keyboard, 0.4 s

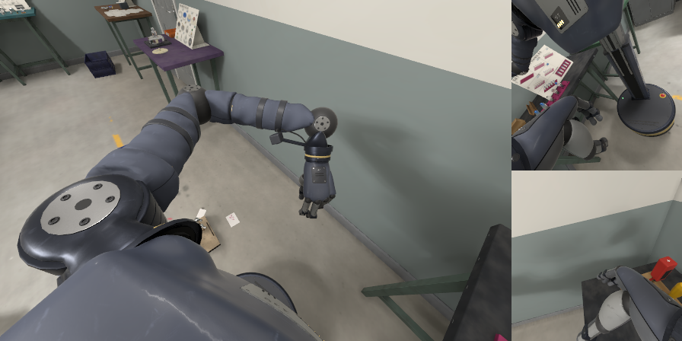R 724 276 -6, -24 74 63, 97 17 18, 96, tips 15 -12 123, 21 106 124, 4 106 125, -13 107 122, -28 104 102. L 135 440 224, 0 100 0, -1 0 100, 31, tips 15 -24 124, 24 -69 125, 6 -70 125, -10 -40 66, -21 -39 59. Base. Head 35 52. Camera 1460, 0 79 61, 100 0 0

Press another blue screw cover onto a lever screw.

B 1 0 -14.5
